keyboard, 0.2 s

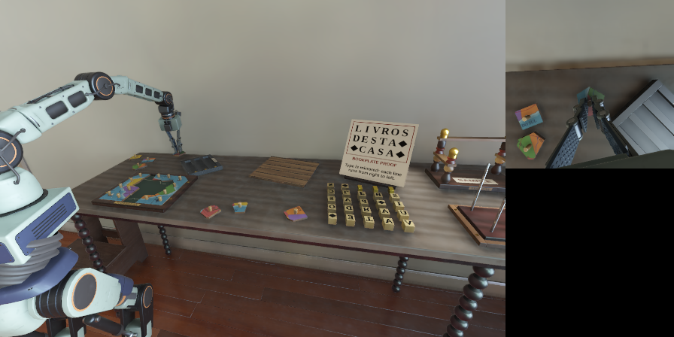R -440 419 1238, 0 98 19, 100 0 -4, 11. Base. Camera 488, -3 42 91, 100 7 0

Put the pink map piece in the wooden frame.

> d3 r13 s32 e6 x4
